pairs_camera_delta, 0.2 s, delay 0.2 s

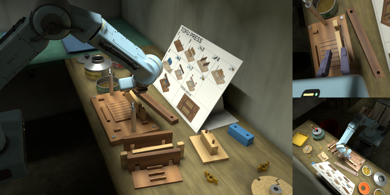R -42 -38 1071, -24 28 93, 94 -18 30, 24. Camera 669, 0 -84 -54

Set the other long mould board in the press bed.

position x=-7 y=-24 z=-75 rotation rx=+0.0 ry=+13.1 rz=+8.3
